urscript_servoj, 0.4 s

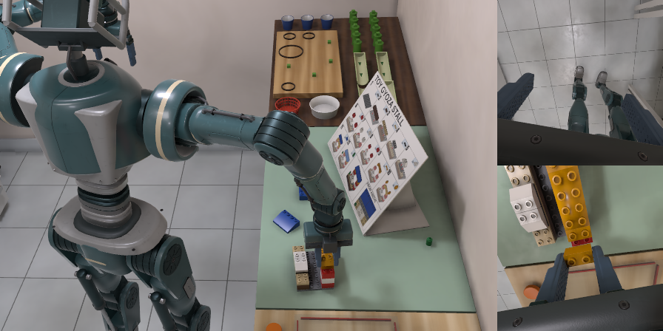R joints 45 123 -108 114 -88 29 -37, 72 -560 113, -1 -1 -100, 41 -91 1, 31. L joints 101 51 -89 109 100 -97 59, 428 213 353, 0 0 -100, 0 -100 0, 110. Torso joints 506. Base. Camera -856 -801 1257, 69 32 -65, 37 -93 -6
servoj([0.7774, 2.1414, -1.8904, 1.9927, -1.5444, 0.5009, -0.6532]) # right
rq_move(183) # right
servoj([1.7619, 0.8891, -1.5480, 1.9007, 1.7426, -1.6923, 1.0233]) # left
rq_move(0) # left
set_torso([0.506])
set_base([0.000, 0.000, 0.0000])

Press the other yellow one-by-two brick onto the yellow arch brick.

servoj([0.8058, 2.1309, -1.9062, 1.9561, -1.4591, 0.5120, -0.7449]) # right
rq_move(255) # right
set_base([0.000, 0.000, -0.0001])
